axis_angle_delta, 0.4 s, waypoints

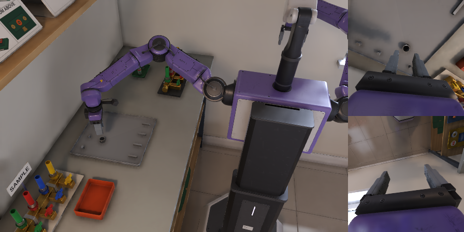R 544 -59 291, 0 0 -100, 0 100 0, 94. L -79 730 89, 1 0 -100, -92 -38 -1, 38. Base. Camera -910 156 1046, 71 19 -68, 26 -97 -1

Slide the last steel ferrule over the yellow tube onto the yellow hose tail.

right position: 0.0 0.0 0.0
left position: -0.1 0.1 -6.9; rotation: 0.67 0.56 0.49 0.4
base: 0.0 0.0 0.0
